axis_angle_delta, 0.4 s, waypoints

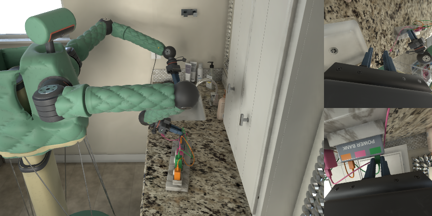R 667 -6 119, 88 -25 -40, 27 96 0, 15. L 722 352 249, 14 -58 -80, -64 -68 37, 30. Base. Camera 372 -1354 1074, 12 86 -50, 99 -15 -2

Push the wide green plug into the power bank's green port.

right position: 0.2 0.0 -0.1; rotation: -0.15 0.99 -0.01 1.1; gripper: 2.6
left position: 0.1 0.0 -0.1
base: 0.0 0.0 0.0
